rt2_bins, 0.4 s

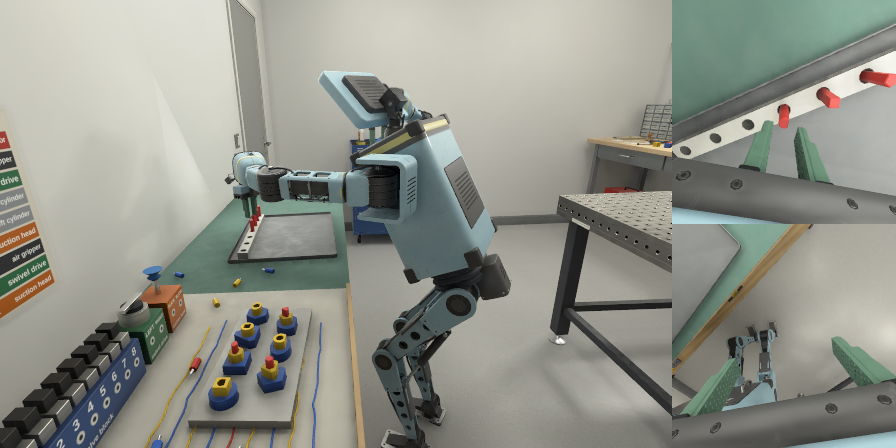R 307 -303 331, 0 0 -100, 0 -100 0, 110. L 654 162 103, -1 0 -100, -7 -100 0, 27. Base. Camera -337 1185 528, 48 -81 -33, -87 -49 -4

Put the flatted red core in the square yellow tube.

0 128 128 128 128 128 128 0 129 128 126 129 128 128 193 128 128 128
